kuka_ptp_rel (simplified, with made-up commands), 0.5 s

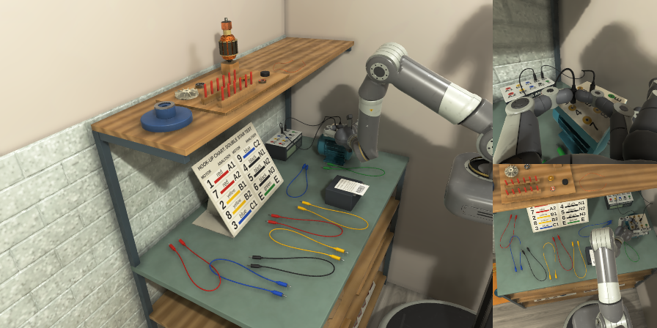R joints 0 57 -19 118 59 -84 124, 656 -335 185, 68 -73 -7, -73 -69 -1, 3, tips 0 -16 159, 30 126 156, 0 10 161, -30 124 158. Torso joints 849. Base. Camera 160 1200 910, 47 -73 -49, -86 -51 -6

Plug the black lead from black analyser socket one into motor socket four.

PTP_REL {A1 -0.07, A2 1.32, A3 0.29, A4 -0.28, A5 0.80, A6 -1.02, A7 0.90}
GRIP(0.0)
